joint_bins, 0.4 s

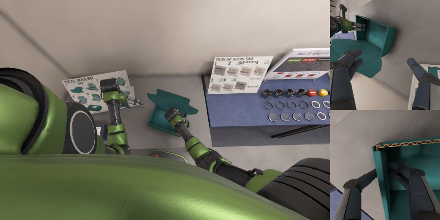R joints -42 5 68 -29 -106 -41, 362 -45 37, 0 -7 -100, 10 99 -7, 10, tips 0 -15 143, 12 13 145, -12 13 144. L joints 26 -8 113 -4 -102 -111, 387 292 214, 8 -58 -81, -8 81 -58, 101, tips 0 60 146, 12 -58 147, -12 -58 147. Torso joints 821. Base. Camera 89 15 1002, 37 9 -92, 24 -97 0

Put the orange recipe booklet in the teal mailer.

130 97 187 131 134 128 76 128 118 130 128 139 130 128 138 130 179 143 129 115 132 81 255 128 132 127 128 121 127 128 124 128 128 128 128 128
